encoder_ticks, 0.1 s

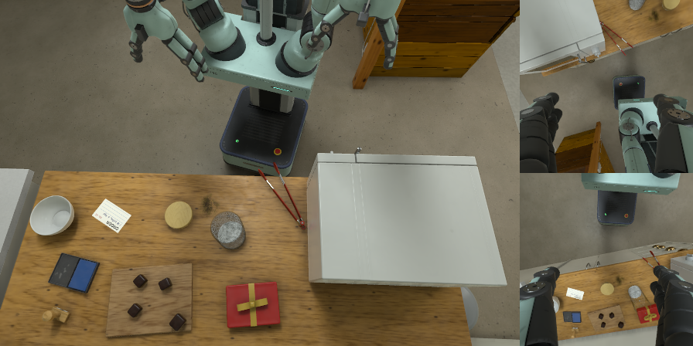R joints -35 24 -4 58 -68 138 -115, 522 -102 1359, 0 0 -100, 0 100 0, 152, tips 0 -92 177, 15 90 178, -15 90 178. L joints -84 16 -96 64 -66 150 15, 409 340 1423, 0 0 -100, 0 -100 0, 152, tips 0 92 177, 15 -91 178, -15 -91 178. Torso joints 520. Camera 978 298 1975, -35 -12 -93, -29 96 -2
1653,2325,1998,2705,1270,3614,736,152,0,-92,177,15,90,178,-15,90,178,1094,2228,952,2776,1301,3750,2214,152,0,92,177,15,-91,178,-15,-91,178,520

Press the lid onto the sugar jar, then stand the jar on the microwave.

1653,2325,1998,2705,1270,3614,736,152,0,-92,177,15,90,178,-15,90,178,1094,2228,952,2776,1301,3750,2214,152,0,92,177,15,-91,178,-15,-91,178,520
